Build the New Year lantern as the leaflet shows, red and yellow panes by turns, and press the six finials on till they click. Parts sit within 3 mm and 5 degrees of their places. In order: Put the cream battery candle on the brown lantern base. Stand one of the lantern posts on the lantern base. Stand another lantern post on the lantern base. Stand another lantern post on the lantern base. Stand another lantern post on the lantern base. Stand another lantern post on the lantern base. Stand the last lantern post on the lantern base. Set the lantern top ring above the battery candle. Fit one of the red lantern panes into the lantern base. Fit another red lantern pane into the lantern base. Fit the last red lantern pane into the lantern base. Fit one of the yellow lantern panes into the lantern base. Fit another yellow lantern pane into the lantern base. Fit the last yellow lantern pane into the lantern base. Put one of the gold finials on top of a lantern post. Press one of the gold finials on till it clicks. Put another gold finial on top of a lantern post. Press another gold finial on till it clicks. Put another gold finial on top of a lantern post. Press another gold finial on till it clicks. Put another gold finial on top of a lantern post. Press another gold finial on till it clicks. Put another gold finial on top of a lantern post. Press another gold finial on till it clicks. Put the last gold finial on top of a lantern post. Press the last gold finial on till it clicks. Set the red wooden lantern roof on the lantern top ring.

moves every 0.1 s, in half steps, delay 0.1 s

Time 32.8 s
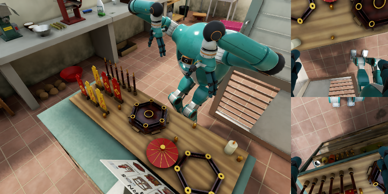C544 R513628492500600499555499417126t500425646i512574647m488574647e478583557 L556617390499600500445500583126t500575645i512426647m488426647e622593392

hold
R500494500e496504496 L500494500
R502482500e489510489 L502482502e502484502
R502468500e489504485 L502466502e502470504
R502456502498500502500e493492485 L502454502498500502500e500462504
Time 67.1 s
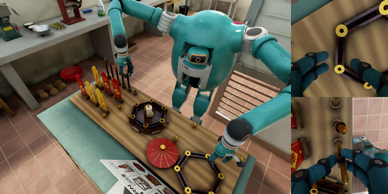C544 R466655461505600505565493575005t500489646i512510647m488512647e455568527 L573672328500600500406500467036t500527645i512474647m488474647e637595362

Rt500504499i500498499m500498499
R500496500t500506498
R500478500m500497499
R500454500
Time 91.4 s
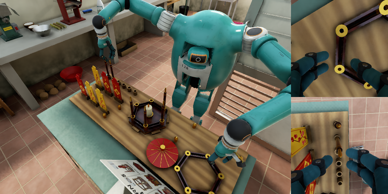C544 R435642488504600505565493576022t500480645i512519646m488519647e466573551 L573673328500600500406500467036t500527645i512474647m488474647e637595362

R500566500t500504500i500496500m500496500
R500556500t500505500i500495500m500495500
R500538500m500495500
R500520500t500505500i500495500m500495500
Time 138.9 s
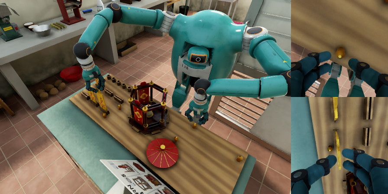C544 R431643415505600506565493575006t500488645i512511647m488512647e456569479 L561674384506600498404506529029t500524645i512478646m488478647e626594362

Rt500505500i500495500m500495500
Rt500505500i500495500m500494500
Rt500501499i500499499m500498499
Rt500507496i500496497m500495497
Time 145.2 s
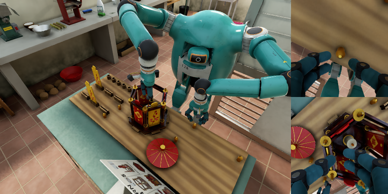C544 R493627389498600508480492598017t500482645i512516646m488517647e472558457 L561674384506600498404506529029t500524645i512478646m488478647e626594362

R400504551500532500500e455498562
R402506551502532500500
R402502551500532500500
R402506553500532500500
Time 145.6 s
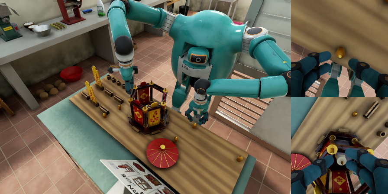C544 R475628399500600508501492600019t500481645i512517646m488518647e465558467 L561674384506600498404506529029t500524645i512478646m488478647e626594362

R402508551500532502500
R400506551500532502500
R402504551500530500500
R402504551500530500500e485508537
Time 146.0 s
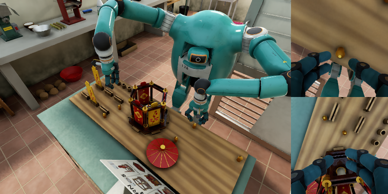C544 R453629410502600508525492596019t500481645i512518646m488518647e458560479 L561674384506600498404506529029t500524645i512478646m488478647e626594362

R402506551500532502500e489506531
R402504551500532502500
R404508551500532500500
R406504549500528500500
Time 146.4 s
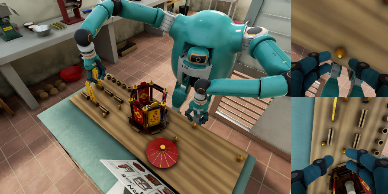C544 R429631423504600507550492586019t500481645i512518646m488518647e455564488 L561674384506600498404506529029t500524645i512478646m488478647e626594362

R416506544500524502500
R442510529500518502500
R467514517500512502500
R487510507500506502500
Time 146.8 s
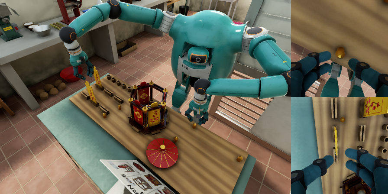C544 R414632430505600506563492577019t500481645i512518646m488518647e454567488 L561674384506600498404506529029t500524645i512478646m488478647e626594362

hold
hold
hold
R500522498
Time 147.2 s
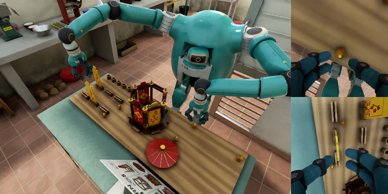C544 R412633431505600506565493576019t500481645i512518646m488518647e453568488 L561674384506600498404506529029t500524645i512478646m488478647e626594362

R500542498t500504500i500497500m500495500
R500544498i500496500
R500534498t500504500i500496500m500495500
R500520500t500504500i500496500m500494499
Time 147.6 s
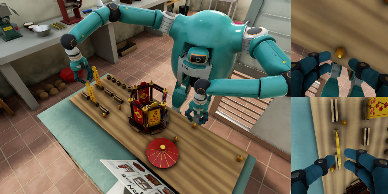C544 R412642431505600506565493576012t500485645i512514646m488514647e452571487 L561674384506600498404506529029t500524645i512478646m488478647e626594362

Rt500504500i500496500m500494499
R500500500t500504500i500496500m500495500
Rt500504500i500496500m500496500
Rt500504500i500496500m500496500
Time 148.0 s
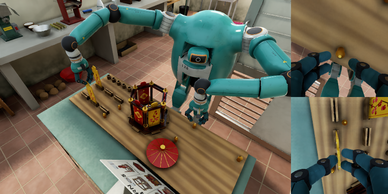C544 R412643431505600506565493576003t500489645i512510646m488509647e452572487 L561674384506600498404506529029t500524645i512478646m488478647e626594362

Rt500499500i500496500m500499500
Rt500499500i500495500m500500499
Rt500504498i500498499m500497498
Rt500511495i500495497m500492497
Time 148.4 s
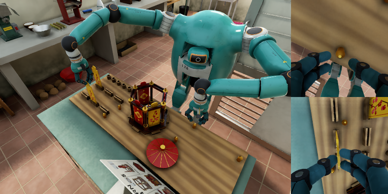C544 R412643431505600506565493576002t500488646i512507647m488508646e452572487 L561674384506600498404506529029t500524645i512478646m488478647e626594362

R500498500t500517493i500492496m500489496
R500480500t500517492i500490495m500488495
R500456500t500515493
R500428500i500489495m500487494
